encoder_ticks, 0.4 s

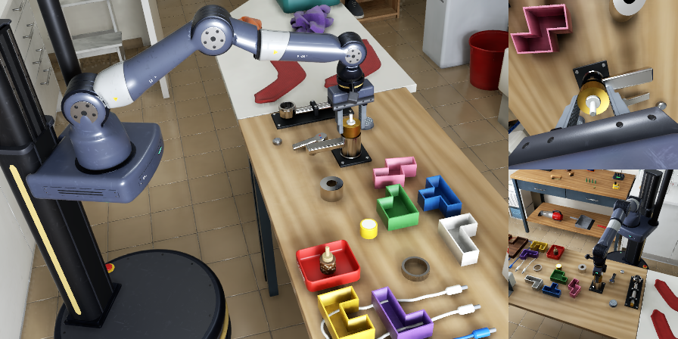R joints -15 72 29 0 79 -100, 700 177 900, 1 1 -100, -91 -42 -1, 50. Torso joints 519. Camera 778 -1106 1750, -22 77 -60, 98 19 -10
1874,2863,2381,2051,2941,915,50,519

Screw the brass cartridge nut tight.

1873,2856,2394,2049,2928,1244,40,519
